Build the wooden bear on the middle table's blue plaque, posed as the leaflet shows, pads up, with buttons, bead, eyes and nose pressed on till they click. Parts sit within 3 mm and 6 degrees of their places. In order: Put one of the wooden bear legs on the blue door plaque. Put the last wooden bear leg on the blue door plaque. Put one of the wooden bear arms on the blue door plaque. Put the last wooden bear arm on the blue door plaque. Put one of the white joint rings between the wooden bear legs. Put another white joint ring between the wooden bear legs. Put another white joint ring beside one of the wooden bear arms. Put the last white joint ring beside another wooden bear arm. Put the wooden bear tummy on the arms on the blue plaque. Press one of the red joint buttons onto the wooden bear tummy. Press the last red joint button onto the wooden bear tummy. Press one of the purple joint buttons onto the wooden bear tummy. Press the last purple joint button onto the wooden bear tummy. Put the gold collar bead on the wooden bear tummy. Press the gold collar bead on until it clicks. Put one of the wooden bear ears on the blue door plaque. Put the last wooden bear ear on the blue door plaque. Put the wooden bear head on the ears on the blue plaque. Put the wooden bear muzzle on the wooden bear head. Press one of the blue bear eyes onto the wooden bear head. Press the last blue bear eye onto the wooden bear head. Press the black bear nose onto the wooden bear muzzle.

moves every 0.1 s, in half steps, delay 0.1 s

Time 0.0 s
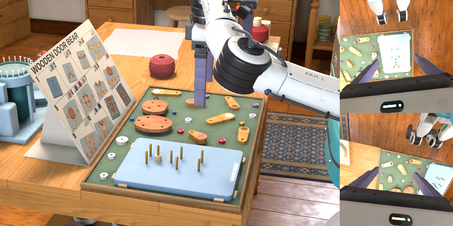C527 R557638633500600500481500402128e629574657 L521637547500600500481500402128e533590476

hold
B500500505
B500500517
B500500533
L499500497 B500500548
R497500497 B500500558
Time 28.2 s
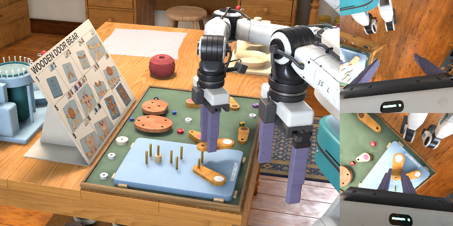C527 R527680557500600500531500405033e542622630 L552645466500600500521500402128e591598405

R500508500
R500508500
R500508500
R500506500
hold
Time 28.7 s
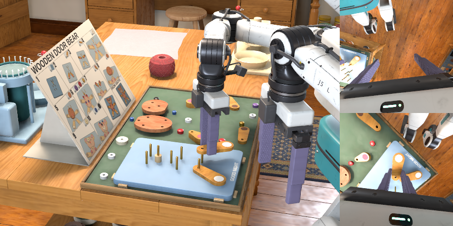C527 R527682557500600500532500405033e542623630 L552645466500600500521500402128e591598405

hold
hold
hold
R500510500
R500520500
R500530500
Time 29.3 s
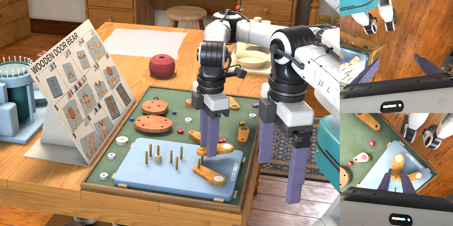C527 R527685557500600500532500405033e542624630 L552645466500600500521500402128e591598405

R500534500
R500526500
R500514500
R500506500
hold
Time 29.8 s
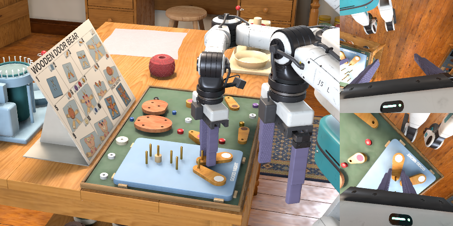C527 R527690557500600500532500405033e542627630 L552645466500600500521500402128e591598405

R500502500
hold
R500502500500500500510
R500502500500500500507
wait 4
R500498500
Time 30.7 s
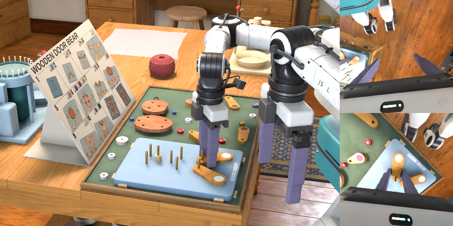C527 R527691557500600500532500405040e542627630 L552645466500600500521500402128e591598405

R500486500
R500470500
R501448503500504500500
R501434507501508498500
R506444527501514498500
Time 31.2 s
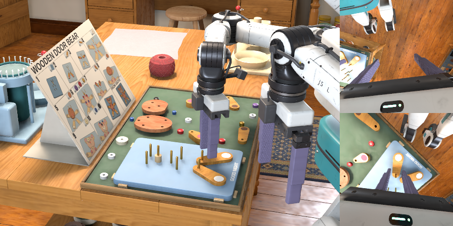C527 R527680558500600500529500404040e542623631 L552645466500600500521500402128e591598405

R513466550500522500500
R518484572500528500500
R519494583500534500500
R521500584501536498500
R520502582501536498500
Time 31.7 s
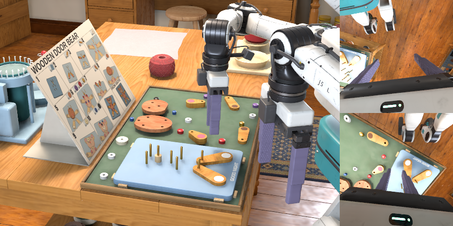C527 R531675574500600499505499400040e553621643 L552645466500600500521500402128e591598405

R520500577501536498500
R519500574500536500500
R519500574502536501500
R517500574503536499500
R516500571501536498500
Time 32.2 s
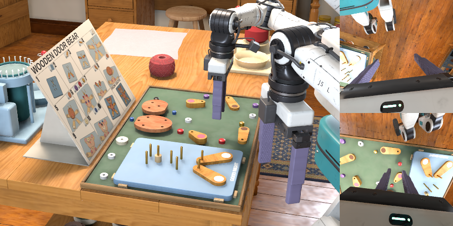C527 R537675598500600499467499406040e579621658 L552645466500600500521500402128e591598405

R517500569501536498500
R519500570500536500500
R517500569502536501500e570504514
R516500571503536499500e564506509
R516500571501536498500e563506506
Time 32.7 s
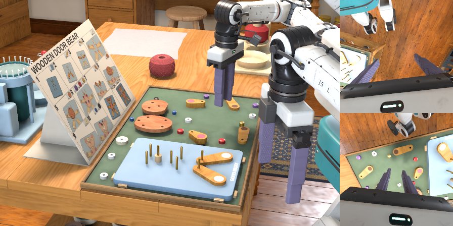C527 R542675617500600499437500423040e600622663 L552645466500600500521500402128e591598405

R518500572500536500500
R519500574502536501500
R518500576503536499500
R519502579501536498500
R520504582500536500500e551504494
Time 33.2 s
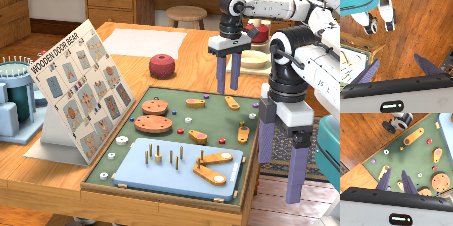C527 R546675636500600499416500446040e614622662 L552645466500600500521500402128e591598405

R520512582502534501500e545506492
R517536569502532501500e536502494
R512558551500530500500e528500495
R506552527502522501500e517498497
R501536507502514501500e506500501
